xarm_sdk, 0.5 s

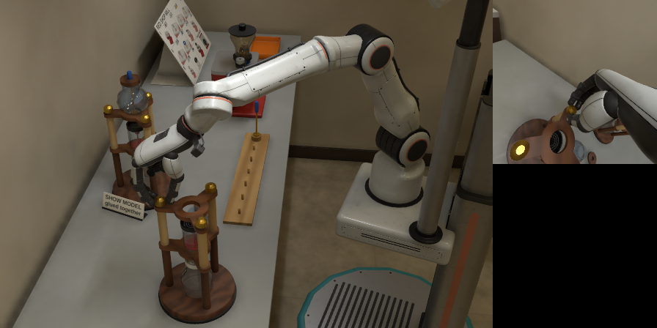R 538 521 327, -1 2 -100, 96 29 0, 19, tips 19 46 177, 33 87 178, 9 86 178, -14 61 80, -31 59 72. Base. Camera -103 1466 1244, 32 -74 -59, -92 -40 -1
arm.set_servo_cartesian([537.8, 520.8, 326.7, -179.8, -1.2, 107.1])
arm.set_gripper_position(121)
arm.move_thumb(19.4, 45.5, 176.8)
arm.move_index(33.4, 86.7, 177.9)
arm.move_middle(8.6, 85.6, 178.0)
arm.move_ring(-14.2, 60.7, 79.5)
arm.move_little(-31.1, 59.2, 72.4)
base.move(0.0, 0.0, 0.0)

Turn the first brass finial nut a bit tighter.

arm.set_servo_cartesian([538.1, 520.6, 327.6, -179.7, -1.2, 106.9])
arm.set_gripper_position(235)
arm.move_thumb(20.2, 34.6, 176.0)
arm.move_index(33.5, 96.6, 177.9)
arm.move_middle(8.6, 95.4, 177.9)
arm.move_ring(-14.2, 56.7, 84.5)
arm.move_little(-31.1, 58.2, 76.4)
base.move(0.0, 0.1, 0.0)
